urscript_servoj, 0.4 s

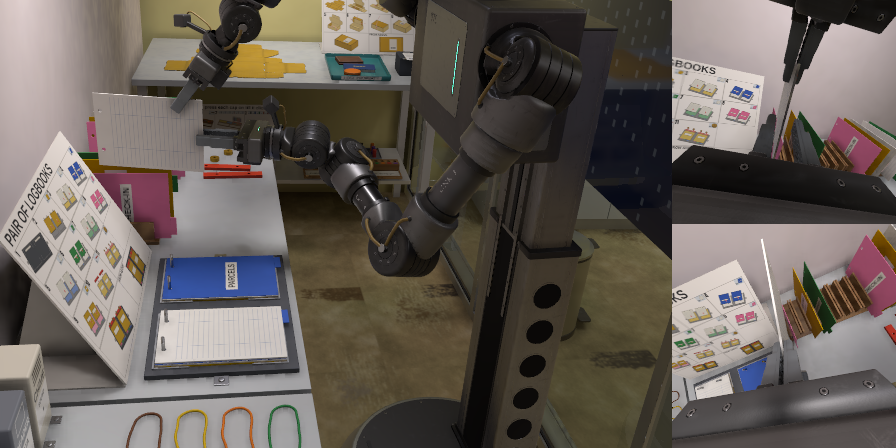R joints 121 4 -119 101 -70 -7 19, 614 -97 1158, 55 -14 -82, -25 -97 0, 2. L joints 24 -7 -66 102 58 -32 -12, 568 -87 1095, 97 -26 0, -26 -97 0, 23. Torso joints 826. Base. Camera 613 1293 1616, -20 -87 -46, -98 20 5
servoj([2.1147, 0.0700, -2.0797, 1.7581, -1.2199, -0.1269, 0.3275]) # right
rq_move(250) # right
servoj([0.4155, -0.1272, -1.1519, 1.7805, 1.0159, -0.5503, -0.2172]) # left
rq_move(202) # left
set_torso([0.826])
set_base([0.000, 0.000, 0.0000])

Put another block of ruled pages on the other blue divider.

servoj([2.1143, 0.0681, -2.0800, 1.7576, -1.2207, -0.1279, 0.3287]) # right
rq_move(254) # right
servoj([0.4428, -0.1283, -1.1317, 1.7355, 0.9748, -0.5578, -0.1683]) # left
set_base([0.000, 0.000, -0.0004])
